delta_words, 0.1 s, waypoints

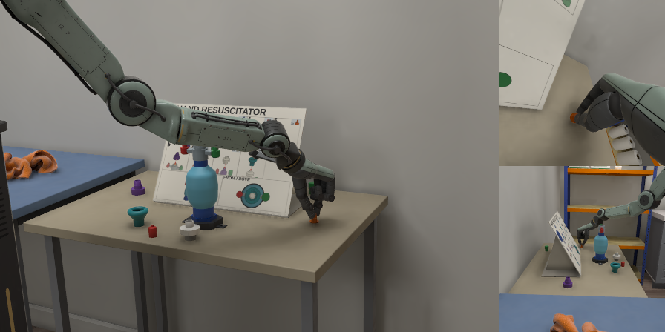R 148 533 1560, 8 100 6, 80 -10 60, 0, tips 20 48 148, 22 66 150, 8 52 79, -13 49 70. Base. Camera 1328, -1 25 97, 100 4 0

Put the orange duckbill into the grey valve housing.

R right 1 up 32 tipaway 0t501509497i501492497m500501497r499501498
